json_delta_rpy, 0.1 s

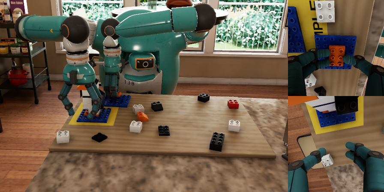R 586 -178 75, 0 -1 -100, 21 98 -1, 43, tips 0 -31 145, 12 29 147, -12 29 147. L 368 -99 41, -2 0 -100, -99 14 2, 25, tips 0 23 130, 12 -20 131, -12 -20 131. Base. Camera 1361 -25 438, -93 3 -38, 3 100 1

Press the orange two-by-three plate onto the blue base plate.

{"left": {"position": {"x": 0.0, "y": -0.1, "z": -1.2}, "grip": 0.08}}
